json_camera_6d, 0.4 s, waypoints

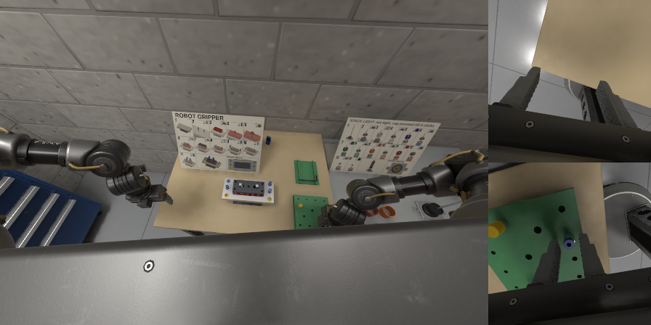R 326 268 701, 0 51 86, -9 86 -51, 26. L -334 157 654, 0 51 86, 100 -6 3, 76. Base. Camera 794, 0 -51 -86
{"right": {"position": [0.326, 0.268, 0.701], "rotation": [0.996, 0.078, -0.046, -0.091, 0.856, -0.509], "gripper": 0.026}, "left": {"position": [-0.334, 0.157, 0.654], "rotation": [-0.063, -0.859, 0.509, 0.998, -0.056, 0.029], "gripper": 0.076}, "base": [0.000, 0.000, 0.000]}

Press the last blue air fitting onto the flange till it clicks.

{"right": {"position": [0.326, 0.268, 0.701], "rotation": [0.996, 0.078, -0.046, -0.091, 0.856, -0.509], "gripper": 0.000}, "left": {"position": [-0.334, 0.157, 0.654], "rotation": [-0.063, -0.859, 0.509, 0.998, -0.056, 0.029], "gripper": 0.076}, "base": [0.000, 0.000, 0.000]}
